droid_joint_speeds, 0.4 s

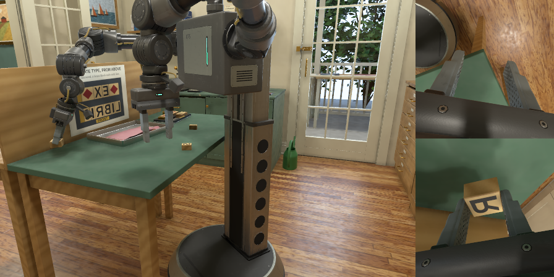R joints 94 20 -115 88 -66 -18 -3, 631 -207 76, 36 -12 -93, 32 95 0, 39. L joints 120 46 -125 126 -68 9 76, 431 320 182, 0 0 -100, 100 1 0, 51. Torso joints 738. Base. Camera 694 1008 384, -49 -82 -28, -86 52 -1

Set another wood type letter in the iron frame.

[0.06, 0.27, -0.04, 0.45, 0.22, -0.10, -0.58, 0.67, 0.00, 0.00, 0.00, 0.00, 0.00, 0.00, 0.00, 0.54, 0.002, 0.000, 0.000, 0.000]
